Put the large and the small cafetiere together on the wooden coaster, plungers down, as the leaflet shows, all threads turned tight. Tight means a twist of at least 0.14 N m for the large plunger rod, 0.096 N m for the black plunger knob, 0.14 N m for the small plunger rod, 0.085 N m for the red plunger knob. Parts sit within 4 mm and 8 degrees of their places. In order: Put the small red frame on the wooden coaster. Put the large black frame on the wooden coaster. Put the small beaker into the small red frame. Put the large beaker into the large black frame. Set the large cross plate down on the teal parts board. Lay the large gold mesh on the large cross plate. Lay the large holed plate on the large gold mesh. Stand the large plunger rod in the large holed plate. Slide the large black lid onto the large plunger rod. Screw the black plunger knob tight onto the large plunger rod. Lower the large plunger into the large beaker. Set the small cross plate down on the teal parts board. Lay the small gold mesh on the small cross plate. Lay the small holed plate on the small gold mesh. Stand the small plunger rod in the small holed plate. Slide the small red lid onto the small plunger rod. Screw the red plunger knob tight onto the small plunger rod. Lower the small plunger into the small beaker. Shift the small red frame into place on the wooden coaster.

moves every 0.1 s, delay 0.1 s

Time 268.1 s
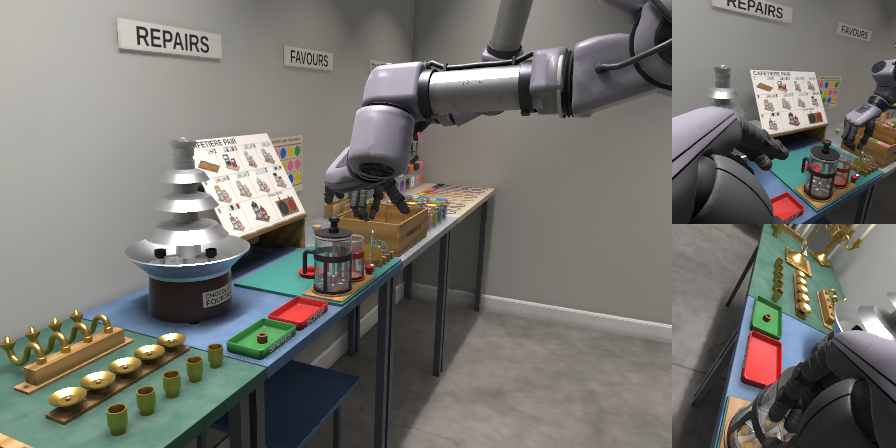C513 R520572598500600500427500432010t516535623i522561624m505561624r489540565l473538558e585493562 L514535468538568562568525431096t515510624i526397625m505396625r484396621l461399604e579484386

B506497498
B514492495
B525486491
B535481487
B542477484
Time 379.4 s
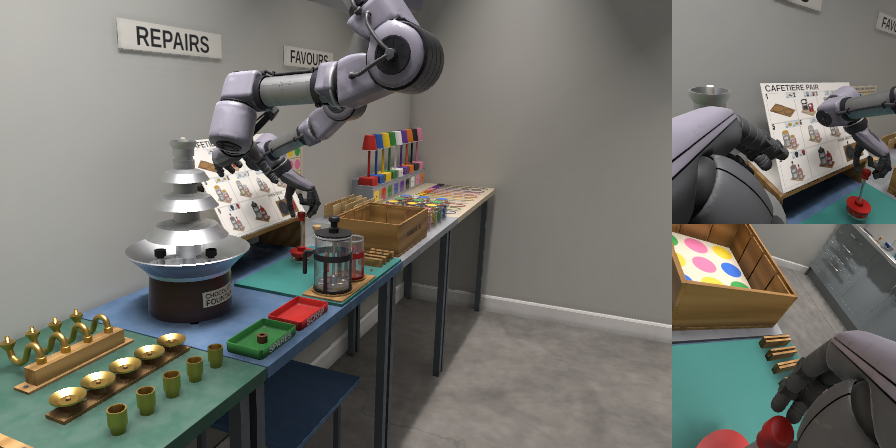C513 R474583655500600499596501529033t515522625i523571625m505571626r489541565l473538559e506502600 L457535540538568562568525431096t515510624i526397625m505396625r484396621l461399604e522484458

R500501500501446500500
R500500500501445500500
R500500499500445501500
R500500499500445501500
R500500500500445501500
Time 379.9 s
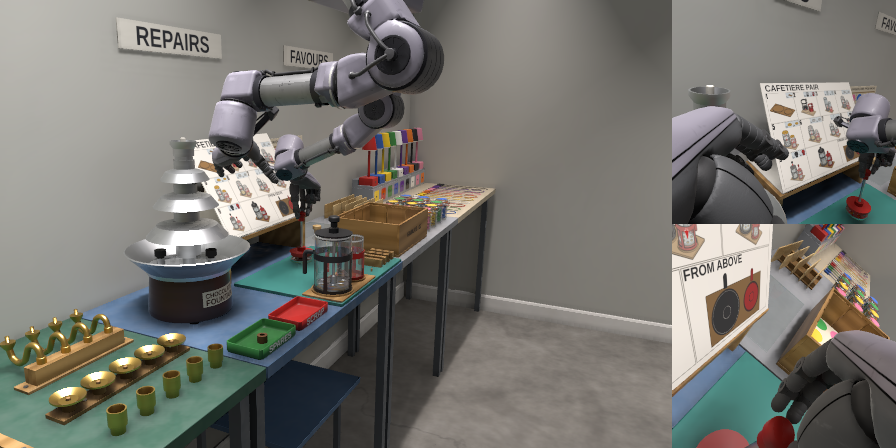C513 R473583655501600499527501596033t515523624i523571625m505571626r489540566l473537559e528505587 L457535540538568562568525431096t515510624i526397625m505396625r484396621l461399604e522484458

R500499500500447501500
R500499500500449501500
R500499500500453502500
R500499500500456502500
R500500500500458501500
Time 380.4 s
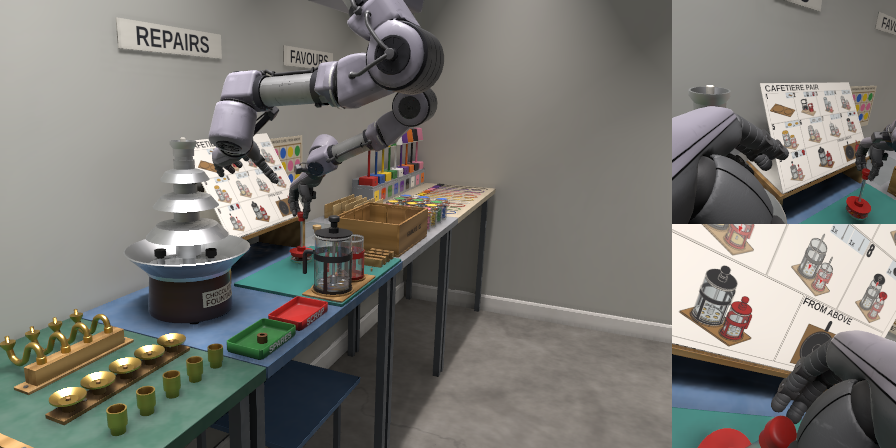C513 R474584655501600500436501577033t515523624i523571625m505571626r489540566l473537559e548502591 L457535540538568563568525431096t515510624i526397625m505396625r484396621l461399604e522484458

R500500500500457500500
R500499500499458500500
R500499500499455501500
R500499500499453501500
R499499500499451500500
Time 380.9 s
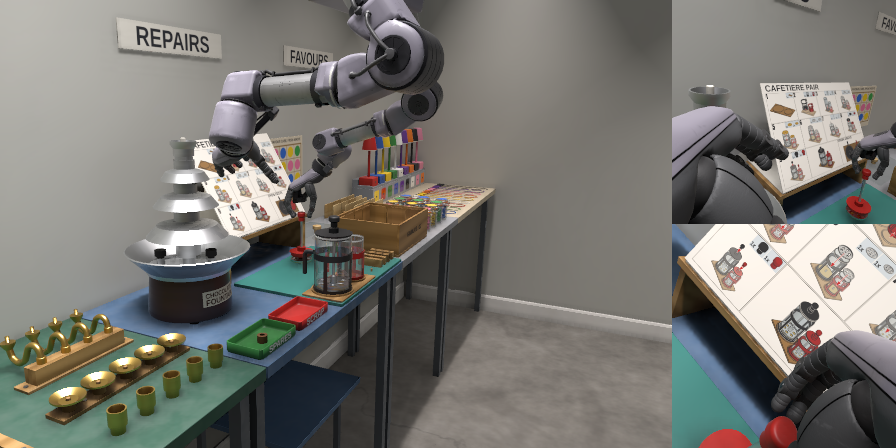C513 R474584655501600501400501508033t515523624i523571625m505571626r489540566l473537559e553498609 L457535540538568563568525431096t515510624i526397625m505396625r484396621l461399604e522484458

R499498500499447500500
R499498501498445500500
R500499501498446500500
R500499500499445500500
R500499499499445499500
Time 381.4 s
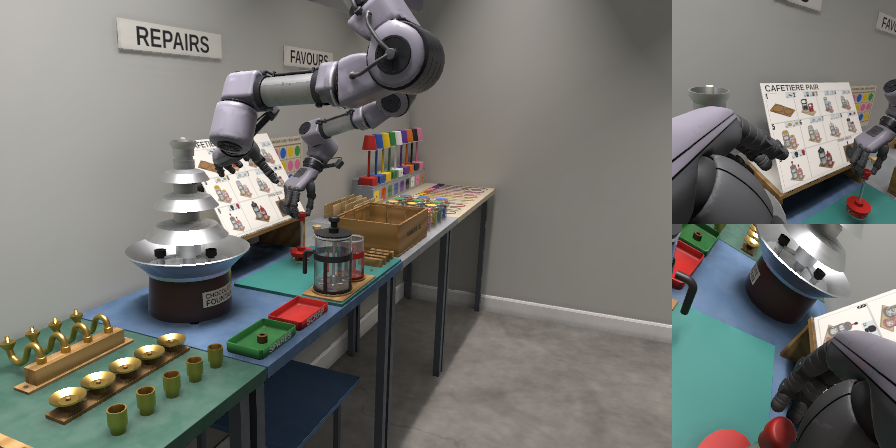C513 R474584655500600501436501423033t515523624i523571625m505571626r489540566l473537559e536497625 L457535540538568563568525431096t515510624i526397625m505396625r484396621l461399604e522484458

R500499500499446499500
R499499500499445499500
R500499500500446499500
R499499500500446499500
R499499500500459498500
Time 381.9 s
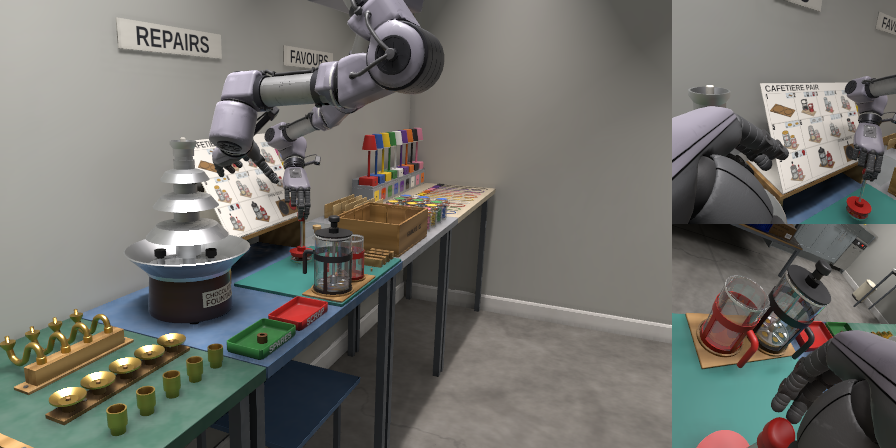C513 R474584655498600500531501405033t515523624i523571625m505571626r489540566l473537559e507495625 L457535540538568563568525431096t515510624i526397625m505396625r484396621l461399604e522484458

R499499499500482498500
R501499500
hold
Rm500499500
Rt500504500i500497500m500496500
Rt500505500i500496500m500494500
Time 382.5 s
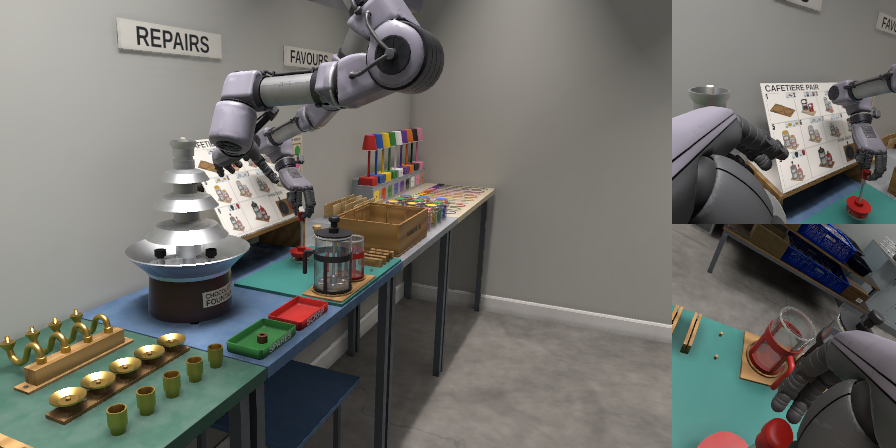C513 R474583655500600500563500423033t515523624i523571625m505571626r489540566l473537559e500494621 L457535540538568563568525431096t515510624i526397625m505396625r484396621l461399604e522484458

Rt500505500i500496500
Rt500505500i500496500m500494500
Rt500505500i500496500m500494500
Ri500496500m500494500
Rt500499500i500496500m500499499
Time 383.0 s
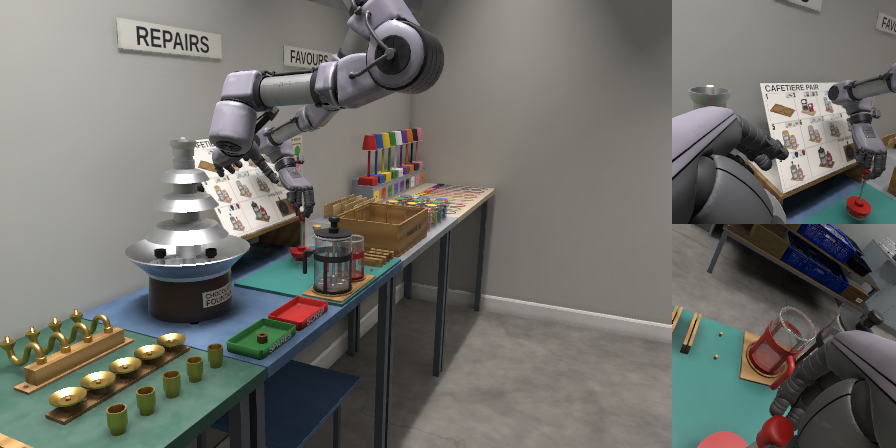C513 R474583655500600500563500423020t515529625i522565625m505563626r489540566l473537559e500494621 L457535540538568563568525431096t515510624i526397625m505396625r484396621l461399604e522484458

Ri500495500
Rt500504499i500499500m500497499
Rt502523493i499493497m500489496r500500499l500500499
Rt504535486i499488495m500484493r500500497l500500497
Rt504534486i499486494m500484492
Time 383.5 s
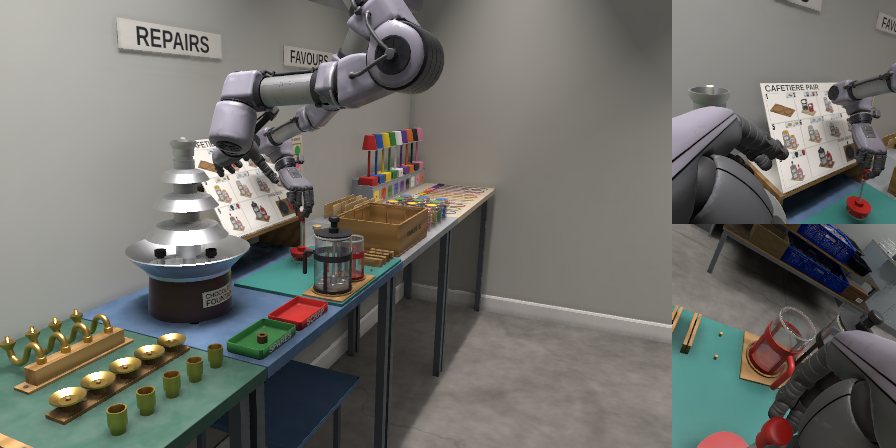C513 R474583655500600500563500423016t515530624i522562625m505561625r489540565l473537559e500494621 L457535540538568563568525431096t515510624i526397625m505396625r484396621l461399604e522484458

R500502500500506500500t504531487i499485495r500500497
R501504499500517500500t504531487m500483492r500500497l500500498
R501505498500532500500t504534485i499484494m500482491l500500498
R502505498500545500500t505537482i499482493m500480490r500500497l500500498
R502505498500552500500t506541479i498480492m500478489r500501497l500501498
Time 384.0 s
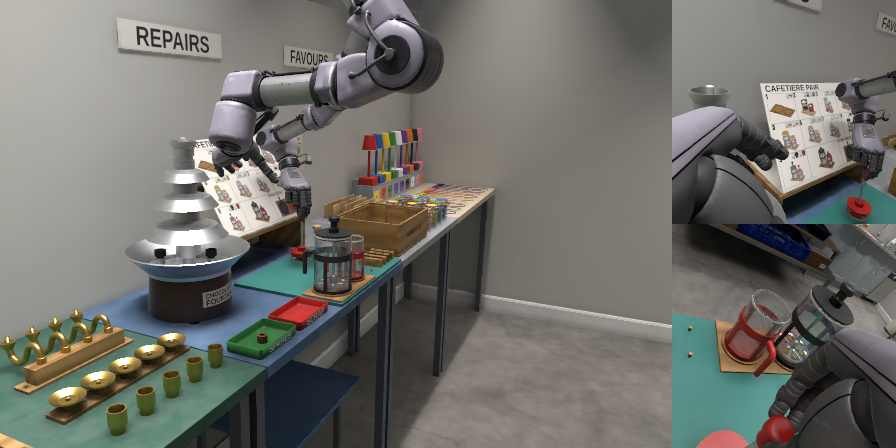C513 R474584655500600500534500406015t514531624i522562625m505560625r489540560l473537555e503494624 L456535540538568563568525431096t515510624i526397625m505396625r484396621l461399604e522484458

R502505498500555501500t507542478i498479491m500478488l500501498
R502505498500555501500r500501498l500501498
R502505498500556501500r500501498l500501498
R502505498499556501500
R502505497499555501500
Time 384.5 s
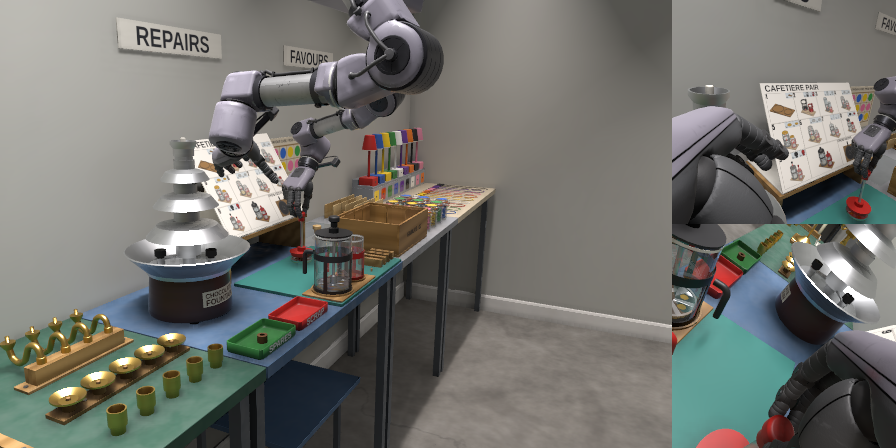C513 R474584655500600501439501420014t514532624i522562625m505560625r488541557l473539552e531497626 L457535540538568563568525431096t515510624i526397625m505396625r484396621l461399604e522484458

R502505498500555500500r500501499l500501499
R502505498500555500500
R501505498500554501500
R502505498501550501500
R502505498501546500500
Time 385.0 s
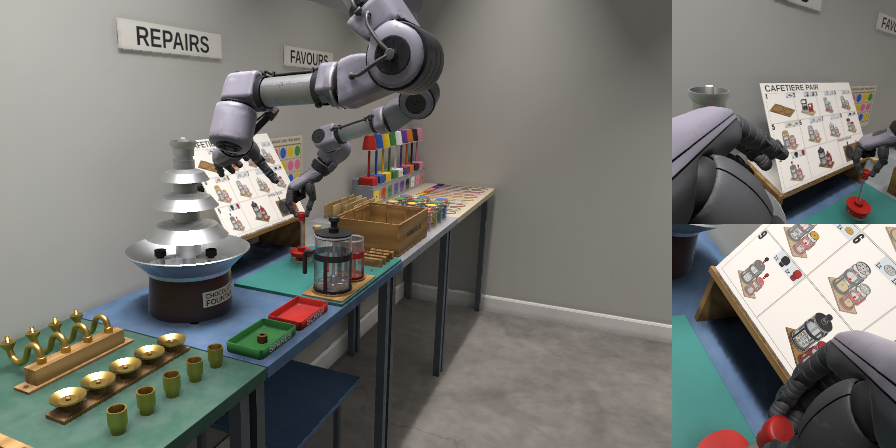C513 R474584655501600500400501507014t514532624i522562625m505560625r488543556l472540551e552498612 L457535540538568563568525431096t515510624i526397625m505396625r484396621l461399604e522484458

R502505497500543500500
R501505498500541500500
R501505498501541500500
R501505497501542500500
R501505497501542500500
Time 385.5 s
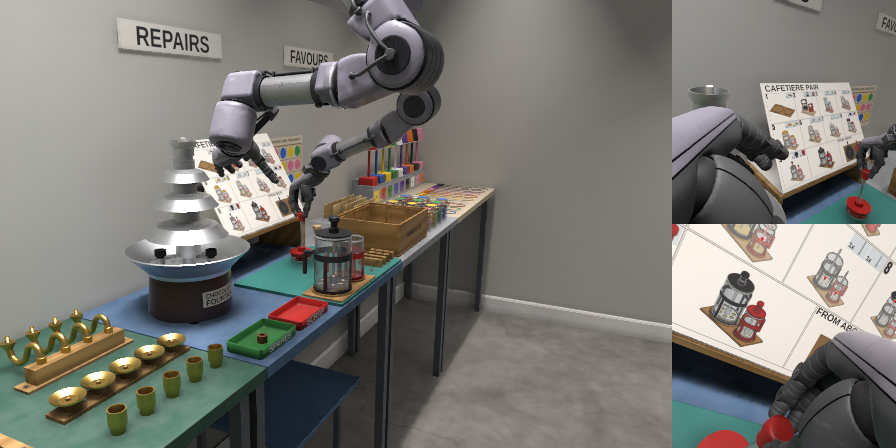C513 R474584655500600499435500576014t514532624i522562625m505560625r488543555l472540551e549501593 L457535540538568563568525431096t515510624i526397625m505396625r484396621l461399604e522484458

R501505498500547499500
R501505499500552499500
R501505499500553499500
R502505498500554499500
R502505498500554499500
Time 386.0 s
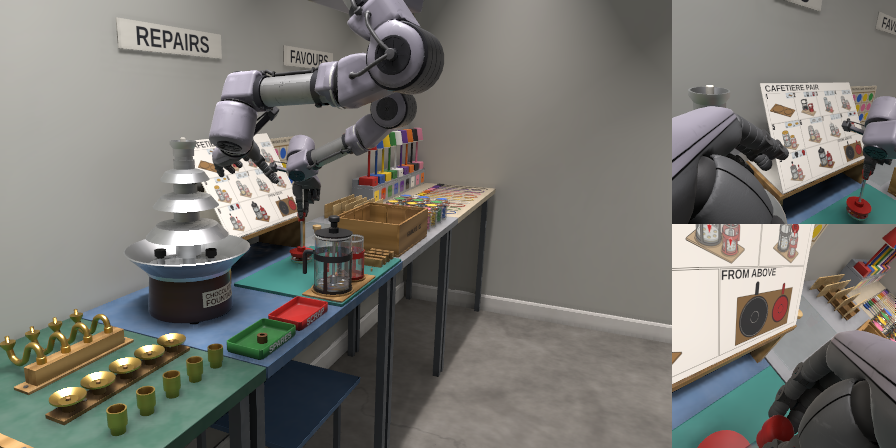C513 R474584656499600500519501598014t514532624i522562625m505560625r488543555l472540551e533504587 L457535540538568563568525431096t515510624i526397625m505396625r484396621l461399604e522484458

R501505498500556499500
R501505498500555499500
R502504497499554499500
R502504497499554499500
R502504498499554499500
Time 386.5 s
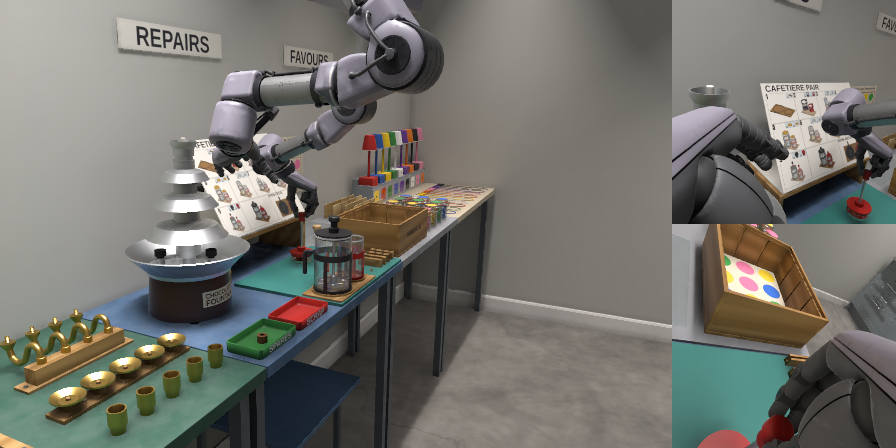C513 R474584655499600501594501535014t514532624i522562625m505560625r488543555l472540551e510503597 L457535540538568563568525431096t515510624i526397625m505396625r484396621l461399604e522484458

R501502498499544499500
R501500499499533499500t505534485i499483494m500482491
R500500499499519499500t502514496i499493498m500493497
R500500500t500499500i500501500m500499500
Rm500501500
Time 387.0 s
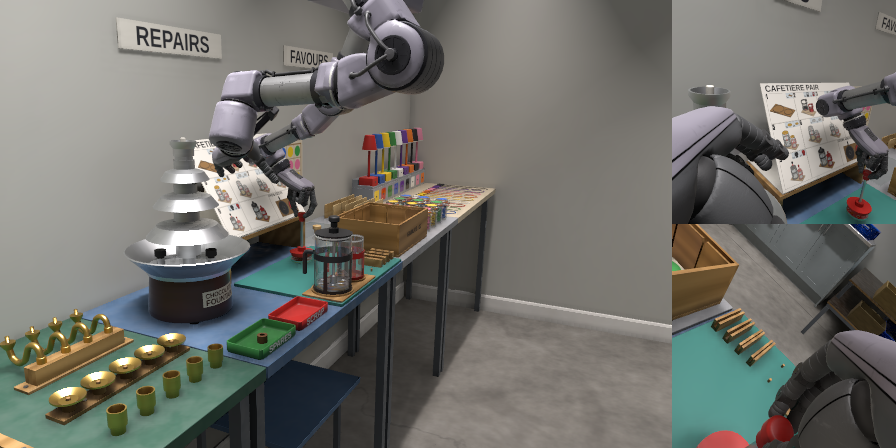C513 R474583655500600500597500475016t515531624i522562625m505561625r488543555l472540551e499498610 L457535540538568563568525431096t515510624i526397625m505396625r484396621l461399604e522484458

Ri500501500
Rt500500499i500501500m500501500
Rt500499500i500502500m500502500
Rt500494500i501507500m500507500r500499503l500499502
Rt500492500i501510500m500510499r500499505l500499504
Rt500494500i501507500m500507500r500499505l500499505
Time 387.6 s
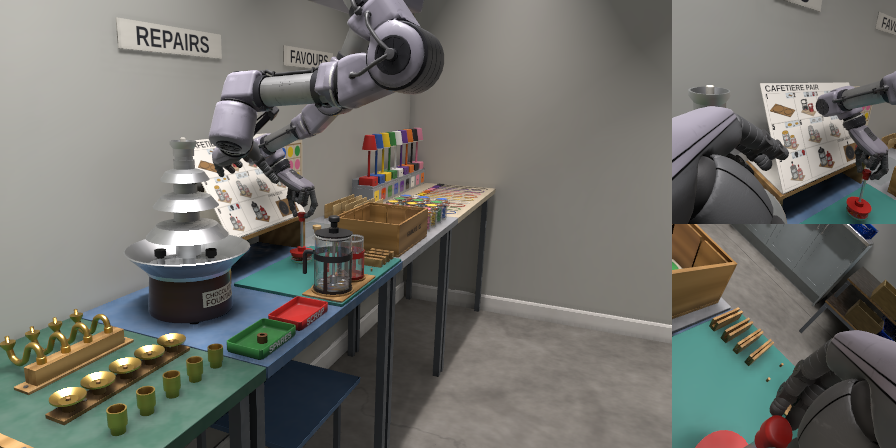C513 R474584655500600500597500475026t514526624i522568625m505566625r488542557l472539552e499497611 L457535540538568563568525431096t515510624i526397625m505396625r484396621l461399604e522484458

Rt501498500i500502500r500499506l500499505
Ri500498500r500499505l500499504
R500500500500498500500r500499505l500499503
R500500500500480501500t500501500
R500500500500459501500l500500501
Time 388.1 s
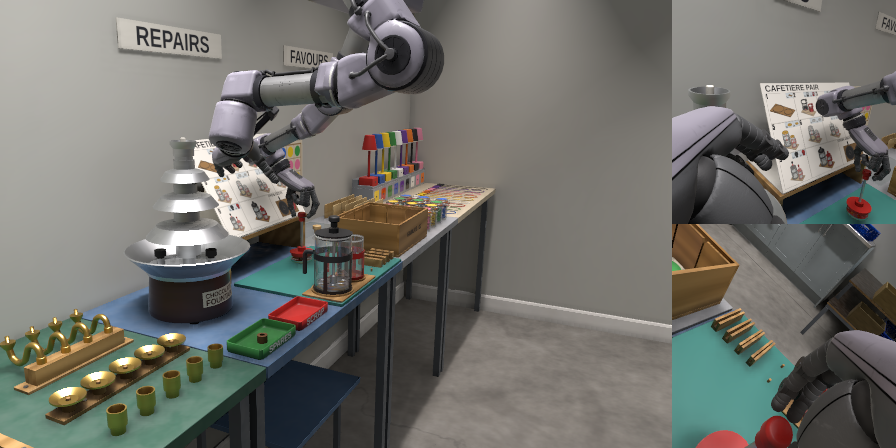C513 R474583656500600500598500480034t515522624i523571625m505571625r489540565l473538558e499497610 L457535540538568563568525431096t515510624i526397625m505396625r484396621l461399604e522484458

R501501499500448500500l500500501
R500501500501447500500
R499500501501446500500
R499500500501446500500
R500500500501446500500
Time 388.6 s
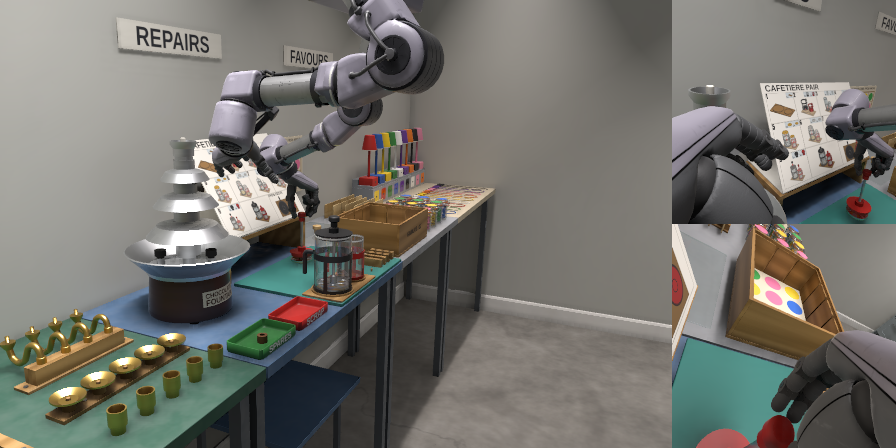C513 R474584655500600499573500569033t515523624i523571625m505571625r489540566l473538559e513504594 L457535540538568562568525431096t515510624i526397625m505396625r484396621l461399604e522484458

R500500499500446501500
R500499500500445501500
R500499501501446501500
R500500500500446501500
R500500500500449501500
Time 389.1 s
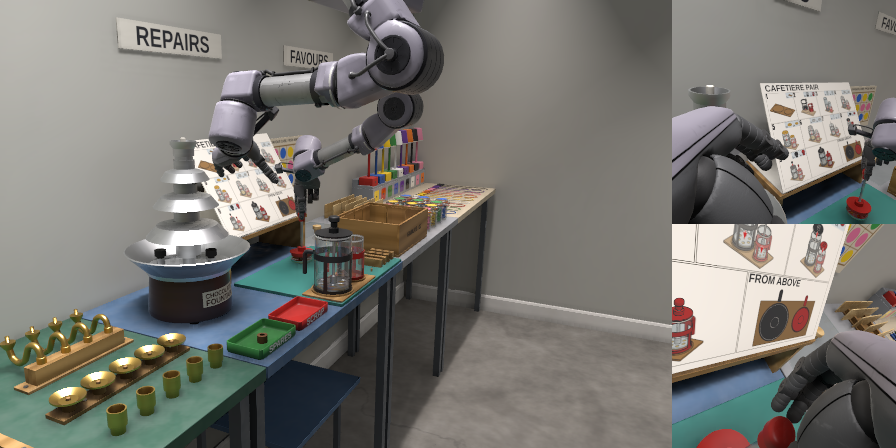C513 R474584655501600500481501598033t515523624i523571625m505571625r489540566l473538559e537504587 L457535540538568562568525431096t515510624i526397625m505396625r484396621l461399604e522484458

R499499500500451501500
R500498500500455501500
R500499501500458501500
R500500501500458501500
R499499500499458501500
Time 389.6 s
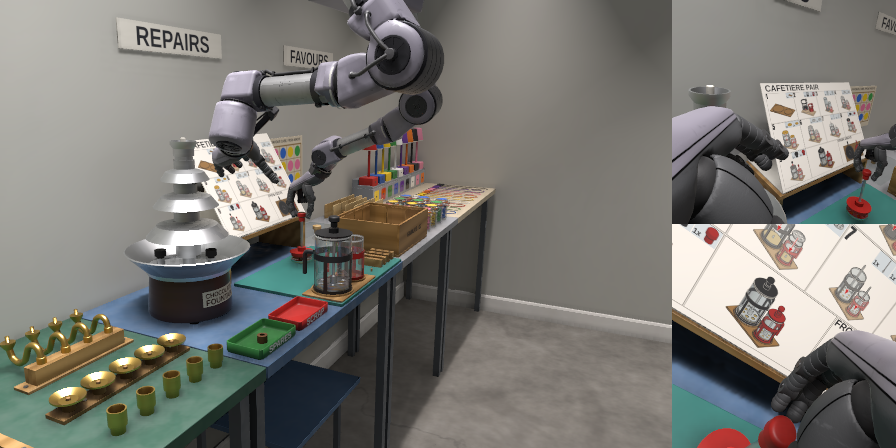C513 R474584655501600500413501550033t515523624i523571625m505571625r489540566l473538559e551501596 L457535540538568563568525431096t515510624i526397625m505396625r484396621l461399604e522484458

R499498500499456501500
R499498500499454501500
R499499500499451500500
R499499500499448500500
R499498500499446500500
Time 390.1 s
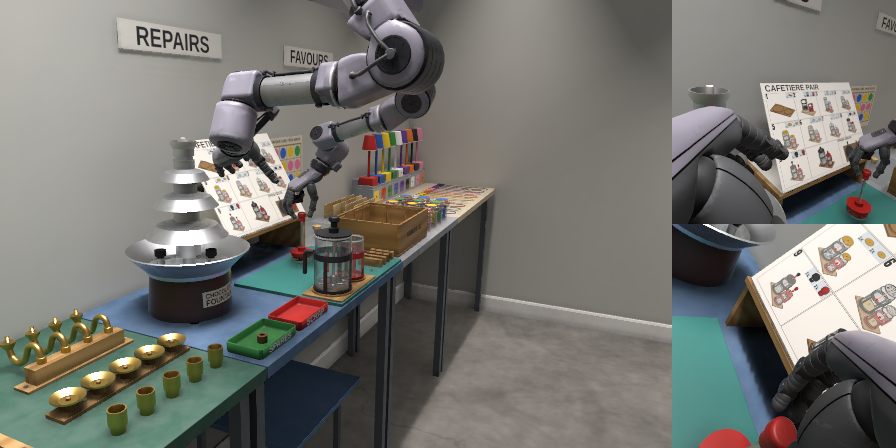C513 R474584655501600501406501467033t515523624i523571625m505571625r489540566l473538559e550497616 L457535540538568563568525431096t515510624i526397625m505396625r484396621l461399604e522484458

R500498500498445500500
R500499500498446500500
R499499500499445500500
R499499500499445499500
R499499500500445499500
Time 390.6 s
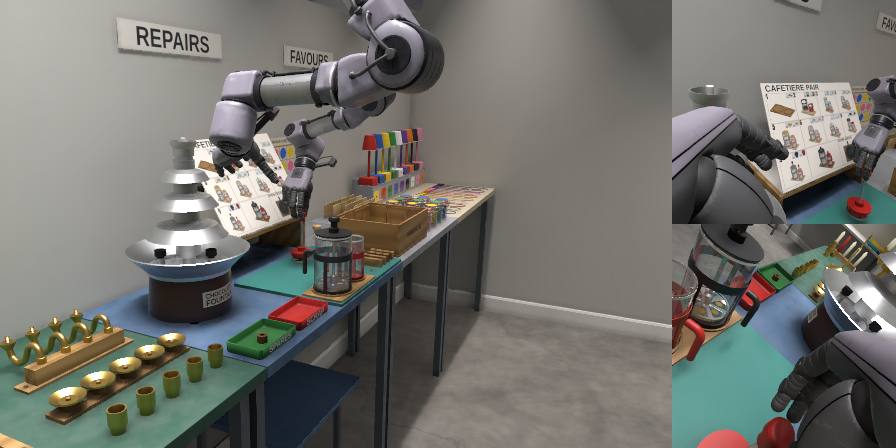C513 R474584655499600501478501402033t515523624i523571625m505571625r489540566l473538559e525496627 L457535540538568563568525431096t515510624i526397625m505396625r484396621l461399604e522484458

R499498500500446499500
R500499500500447498500
R500499500500455498500
R499499499500476499500
hold
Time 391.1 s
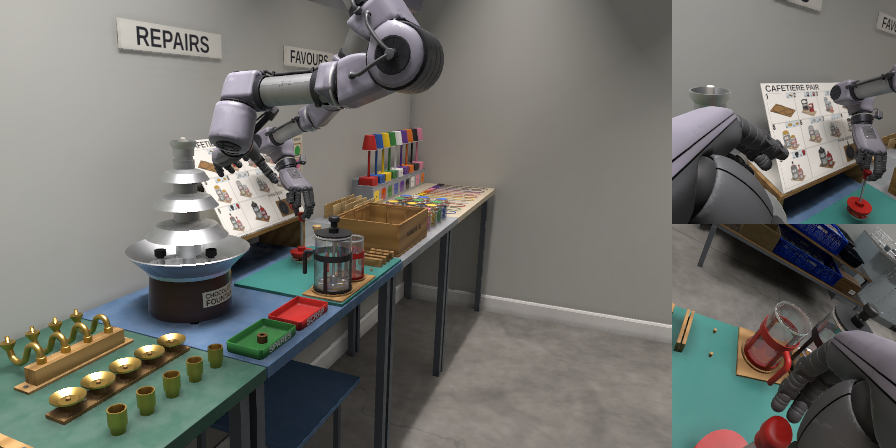C513 R474584655499600500562500422033t515523624i523571625m505571625r489540566l473538559e500494622 L456535540538568563568525431096t515510624i526397625m505396625r484396621l461399604e522484458

R500499501500499499500
hold
hold
hold
R501500501t500502500i500499500m500498500
Rt500505500i500496500m500495500
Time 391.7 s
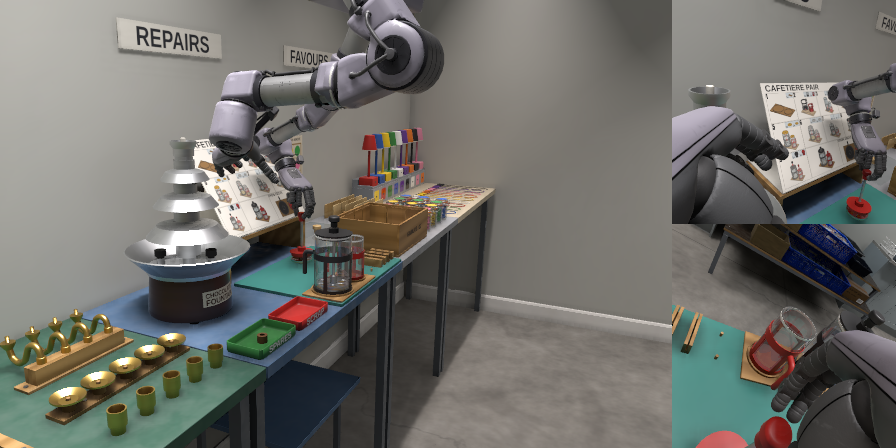C513 R474583655500600500564500423033t515523624i523571625m505571625r489540566l473538559e499494621 L457535540538568563568525431096t515510624i526397625m505396625r484396621l461399604e522484458

Rm500495500
Rt500505500i500496500m500495500
Rt500504500i500496500m500495500
Rt500504500i500496500m500495500
Rt500504500i500496500m500495500
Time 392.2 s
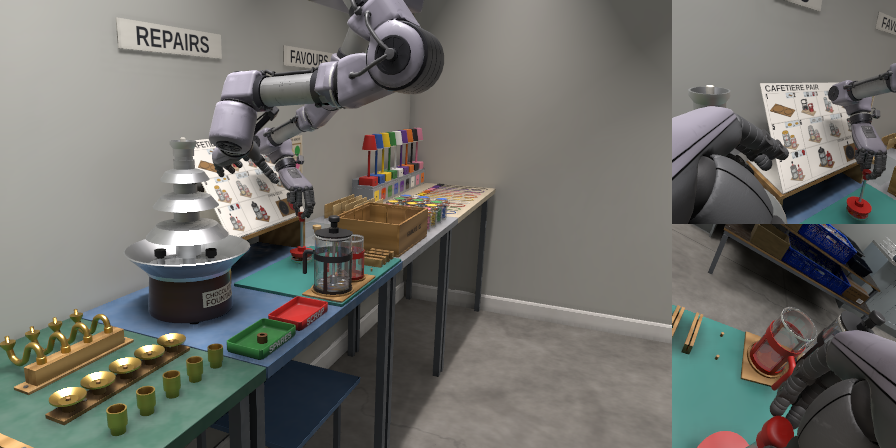C513 R474583655500600500564500423021t515529624i522566625m505565625r489540566l473538559e499494621 L457535540538568563568525431096t515510624i526397625m505396625r484396621l461399604e522484458

Rt500499500i500496500m500499500
Rt500502499i500499500m500499499
Rt502519494i499493498m500492496r500500498l500500499
Rt504535485i499486494m500484492r500500497l500500497
Rt504535485i499484494m500483492
